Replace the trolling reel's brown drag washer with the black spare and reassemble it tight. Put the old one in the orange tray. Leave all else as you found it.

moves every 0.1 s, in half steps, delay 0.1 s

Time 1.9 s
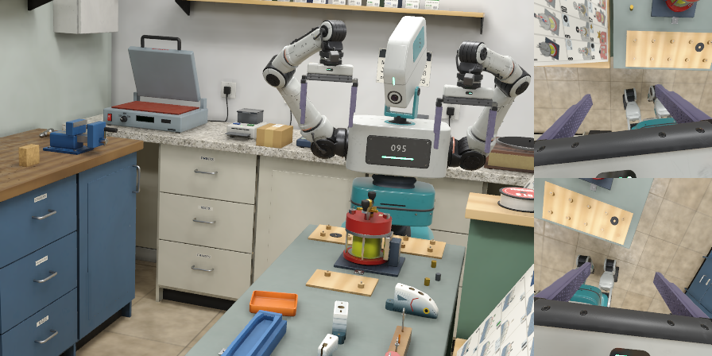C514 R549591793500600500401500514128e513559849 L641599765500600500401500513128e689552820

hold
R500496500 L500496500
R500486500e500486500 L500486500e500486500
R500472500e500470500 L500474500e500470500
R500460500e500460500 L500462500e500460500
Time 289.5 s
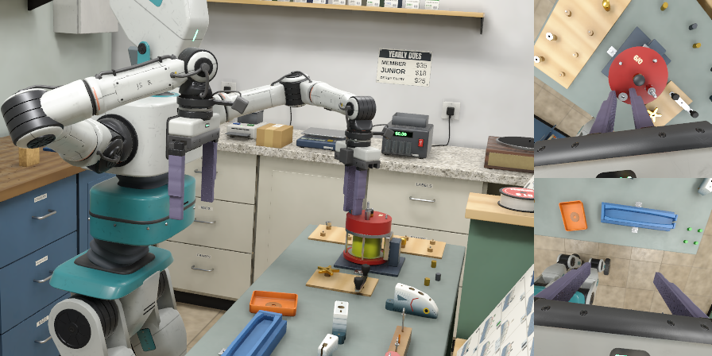C514 R471601591500600500468500405128e406557563 L563633715500600500561500421027e524564779

L500500500498384499500
L499500497498384499500e497490501
L498500499500386500500
L500500500500386500500
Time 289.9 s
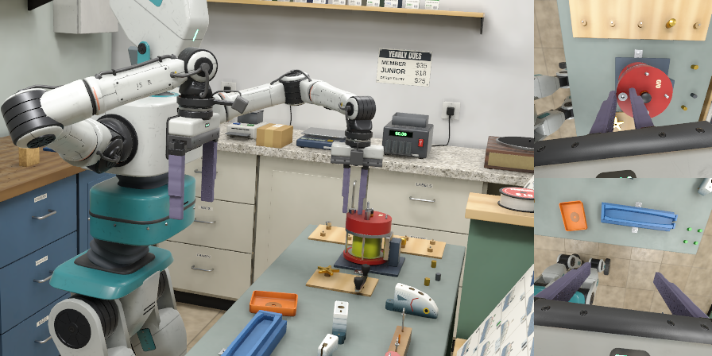C514 R471601591500600500468500405128e406557563 L563634714500600500600500497027e524563779

L502500501500384500500e497486498
L500500500500384500500
L500498500500386500500
L500500500500386500500e496488499
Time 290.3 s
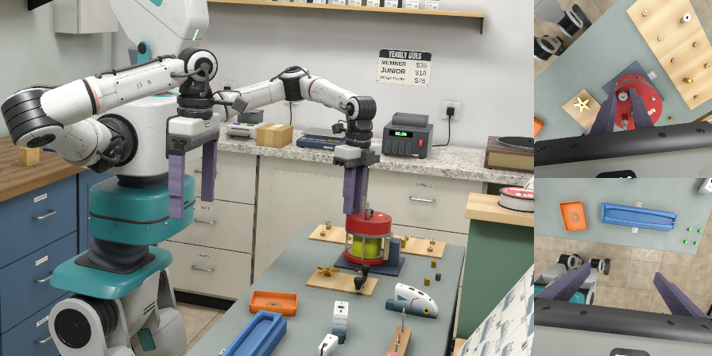C514 R471601591500600500468500405128e406557563 L563634714500600500565500576027e523560778

L500500500500384500500
L500500500500384500500
L500500500500386500500e496484495
L500500500500386500500
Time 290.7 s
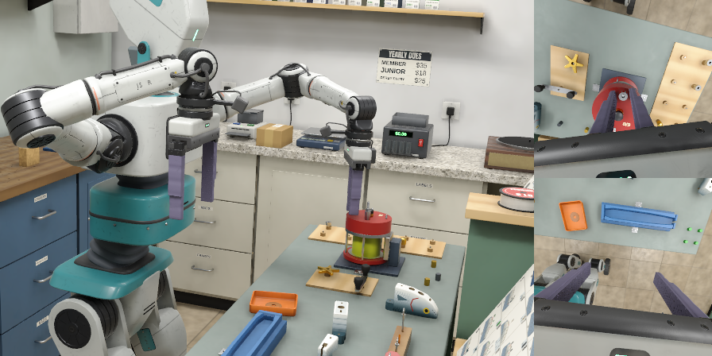C514 R471601591500600500468500405128e406557563 L563633715500600500483500599027e523558778

L500500500500384500500
L500500500500384500500
L500498500500386500500e495478489
L500500500502394501481
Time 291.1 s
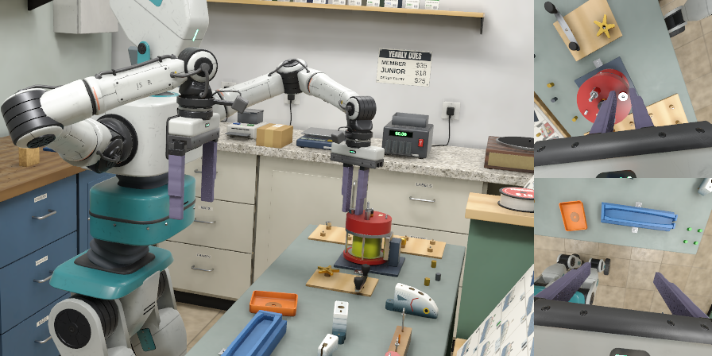C514 R471601591500600500468500405128e406557563 L563633714500600500413500549027e522554777

L500500500500434500500
L500500500500478500500
hold
hold
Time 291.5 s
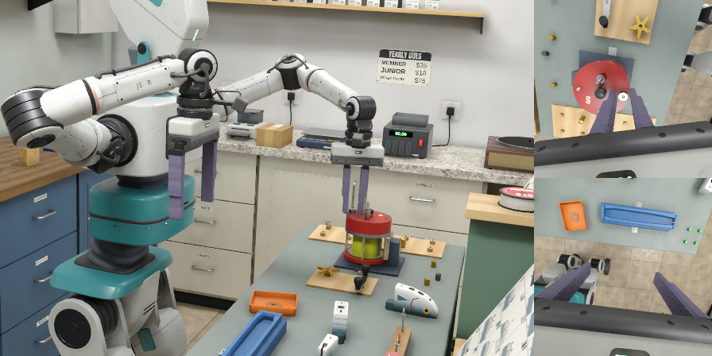C514 R471601591500600500468500405128e406557563 L563634714500600500400500500027e521552775

hold
hold
hold
L500500500500548500500
L500500500500598500500
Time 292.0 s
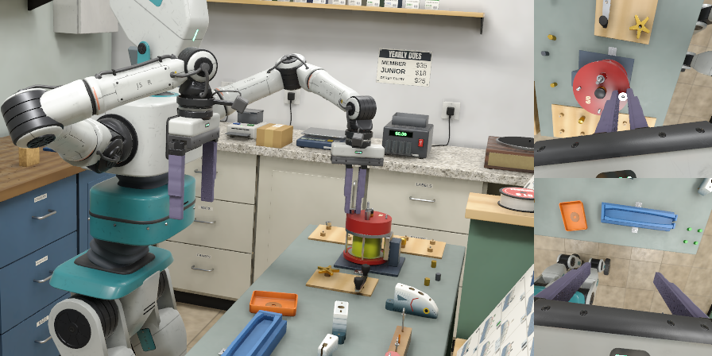C514 R471601591500600500468500405128e406557563 L563633714500600500400500505016e521552775

L500500500500614500500
L500500500500614500500
L500500500500614500500e503510502
L500500500500616500500
